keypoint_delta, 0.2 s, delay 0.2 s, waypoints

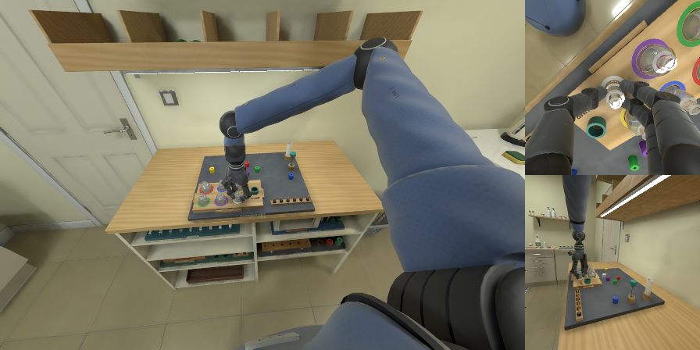R -112 613 545, -4 100 0, -79 -3 61, 19, tips 0 -21 176, 15 22 178, -15 19 177. Base. Head -20 41. Camera 675, 0 66 75, 100 0 0

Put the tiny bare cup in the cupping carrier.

R500500500496499503503500497t500500500m500500500 B500500500
